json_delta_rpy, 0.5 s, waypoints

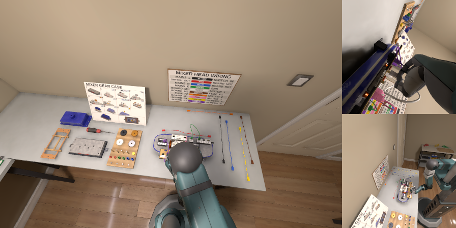R 11 465 126, 45 86 -23, -88 47 4, 0, tips 17 46 106, 19 55 108, 7 45 63. Base. Head 82 58. Camera -50 241 931, 7 52 -85, 99 -14 0

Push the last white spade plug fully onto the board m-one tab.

{"arm": {"position": {"x": 0.3, "y": 0.6, "z": -4.2}, "rotation": {"roll": -0.2, "pitch": -0.2, "yaw": -0.2}, "thumb": {"thumb_x": 6.0, "thumb_y": 25.0, "thumb_z": -22.0}, "index": {"index_x": 6.0, "index_y": -24.0, "index_z": -21.0}, "middle": {"middle_x": 0.0, "middle_y": 1.0, "middle_z": -0.8}}, "head": {"pan": -0.5, "tilt": 0.0}}
